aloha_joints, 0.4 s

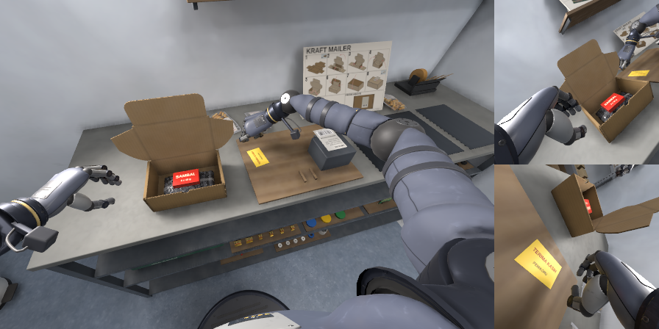R joints 73 38 -84 62 118 -51 -100, 671 -189 869, 43 7 -90, -15 99 0, 10, tips 17 29 106, 17 65 108, 6 44 74, -10 40 66, -22 39 60. L joints 45 88 -59 139 33 -29 63, 449 223 1002, 33 -30 -89, -85 31 -42, 29, tips 15 -24 124, 21 -68 126, 4 -69 125, -12 -70 122, -28 -72 109. Torso joints 690. Base. Head -16 50. Camera 123 -21 1397, 62 -17 -77, -27 -96 0
[0.784, 1.545, -1.032, 2.430, 0.580, -0.498, 1.094, 0.30, 0.015, -0.024, 0.124, 0.021, -0.068, 0.126, 0.004, -0.069, 0.125, -0.012, -0.070, 0.122, -0.028, -0.072, 0.109, 1.266, 0.658, -1.463, 1.082, 2.063, -0.898, -1.741, 0.11, 0.017, 0.029, 0.106, 0.017, 0.065, 0.108, 0.006, 0.044, 0.074, -0.010, 0.040, 0.066, -0.022, 0.039, 0.060, 0.690, 0.000, 0.000, 0.000, -0.273, 0.875]

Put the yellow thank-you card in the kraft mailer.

[0.783, 1.545, -1.032, 2.429, 0.580, -0.497, 1.094, 0.30, 0.015, -0.024, 0.124, 0.021, -0.068, 0.125, 0.004, -0.069, 0.125, -0.012, -0.070, 0.122, -0.028, -0.073, 0.110, 1.191, 0.635, -1.435, 1.030, 2.065, -0.884, -1.822, 0.11, 0.017, 0.029, 0.106, 0.018, 0.065, 0.107, 0.006, 0.043, 0.074, -0.010, 0.040, 0.066, -0.021, 0.039, 0.060, 0.690, 0.000, 0.000, 0.001, -0.271, 0.875]
